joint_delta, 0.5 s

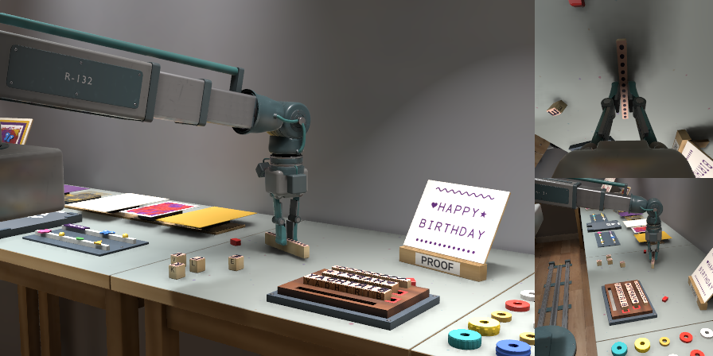R joints 12 79 90 90 0 -79 -82, 664 -132 35, 0 0 -100, 94 -34 0, 11. Torso joints 695. Base. Camera -537 -1039 381, 77 61 -15, 62 -78 0

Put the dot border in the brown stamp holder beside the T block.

R535539487487498460439496 B500500500
